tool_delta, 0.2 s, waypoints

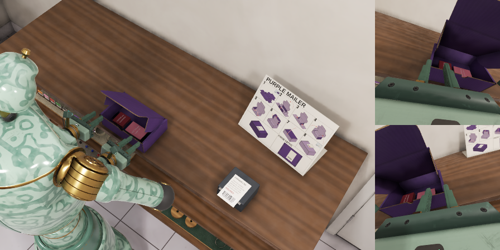R -185 1380 843, 60 25 76, 77 5 -63, 30. L -343 1384 965, 58 27 77, 81 -7 -58, 30. Base. Camera 1493, 2 83 56, 100 -2 0

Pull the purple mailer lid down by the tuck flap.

R502510499500497500500 L502493501498494505500 B500500500
